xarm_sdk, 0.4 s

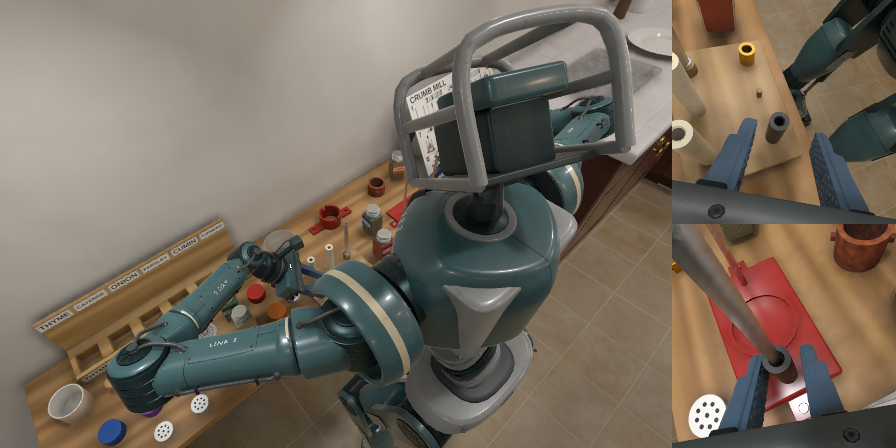R 368 -378 57, 19 66 -72, 96 -26 1, 28. L 296 128 104, -34 -61 -71, -87 49 0, 46. Base. Camera -134 387 905, 52 -39 -76, -64 -77 -4
right.set_servo_cartesian([368.3, -377.7, 56.5, 179.4, -43.6, 75.1])
right.set_gripper_position(216)
left.set_servo_cartesian([295.6, 128.4, 104.4, 179.7, -44.6, -118.9])
left.set_gripper_position(354)
base.move(0.0, 0.0, 0.0)

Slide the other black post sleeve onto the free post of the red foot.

right.set_servo_cartesian([364.4, -390.1, 72.4, 179.4, -43.5, 74.8])
left.set_servo_cartesian([292.8, 118.6, 91.6, 179.4, -44.6, -119.0])
base.move(-0.2, 0.1, 0.0)
